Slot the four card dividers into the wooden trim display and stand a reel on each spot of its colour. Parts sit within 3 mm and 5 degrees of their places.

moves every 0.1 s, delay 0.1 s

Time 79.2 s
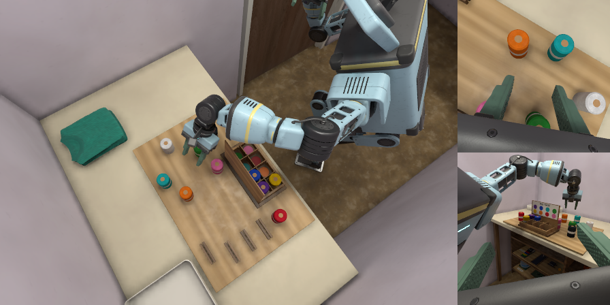C571 R582703466475498403407472524110e623776515 L474728316466584458423500564052e567672317

L491518452499507501500
L493521462499504501500
L496522474499502500500
L499518487
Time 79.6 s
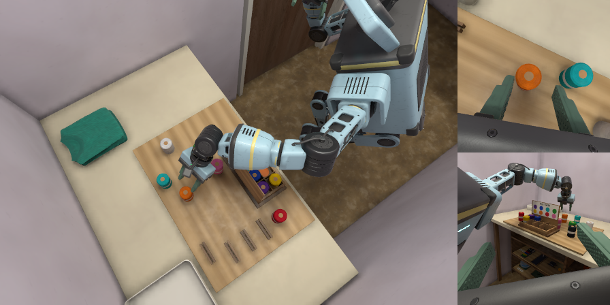C571 R582703465475498403407472524110e623776515 L472736299462583460428501569052e568679311

L500513495e501510495
L500507499e501506497
hold
L500499500
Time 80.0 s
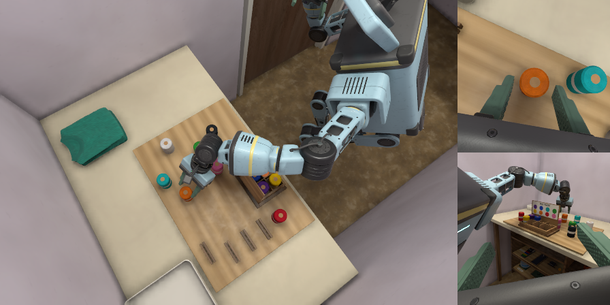C571 R582703465475498403407472524110e623776515 L472740298462583460428501569052e568682310

hold
L499501499500500500512
L497504498
L495507498
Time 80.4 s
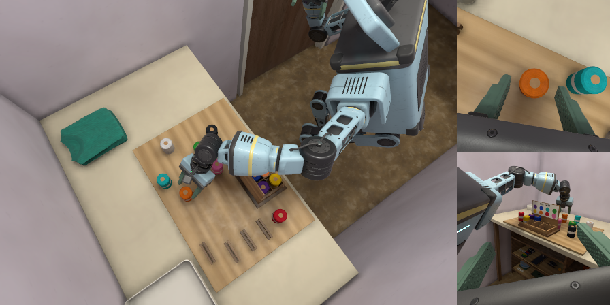C571 R582703466475498403407472524110e623776515 L471741297462583460428501569064e568682310

L495513498
L497517499
L499515500
L500510500
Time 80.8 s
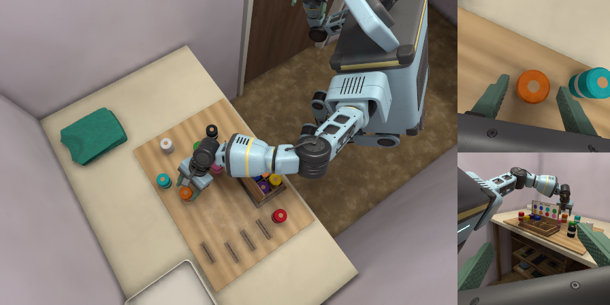C571 R582703466475498403407472524110e623776515 L470747297462583460428501569064e566684311

L500505500
hold
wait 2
L500500500500500500460
L500500500500500500460
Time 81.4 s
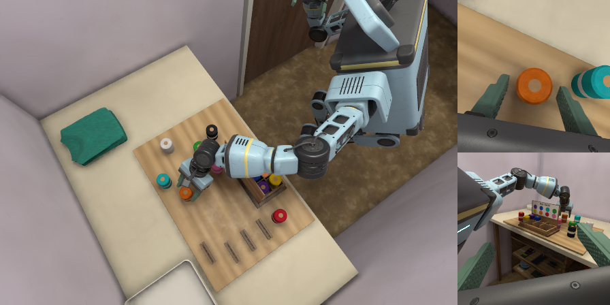C571 R582703466475498403407472524110e623776515 L470748297462583460428501569064e566684311

L500500500500500500460
L500500500500500500460
L500500500500500500490
L500500500500500500490
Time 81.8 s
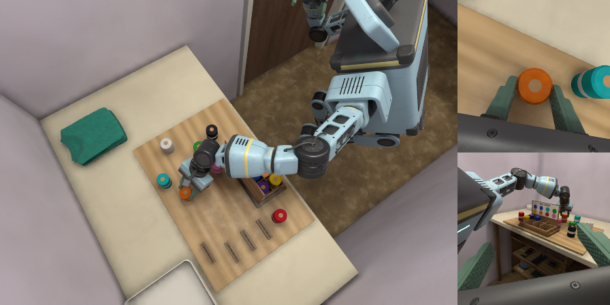C571 R582703466475498403407472524110e623776515 L470748297462583460428501569045e566684311

L500497500500500500490
L500490500
L504479501
L509468503
L517461506500498500500
